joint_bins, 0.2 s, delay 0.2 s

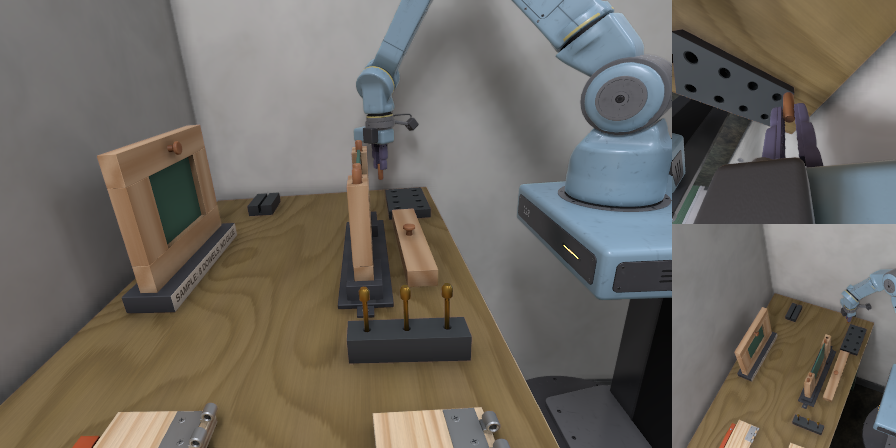R joints 41 37 11 112 -22 37 -73, 458 -258 94, 0 0 -100, 67 -74 0, 11. Torso joints 530. Base. Camera 487 703 328, 10 -92 -37, -99 -7 -9

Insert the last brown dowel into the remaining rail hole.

112 115 123 130 134 140 156 0 128 128 128 128
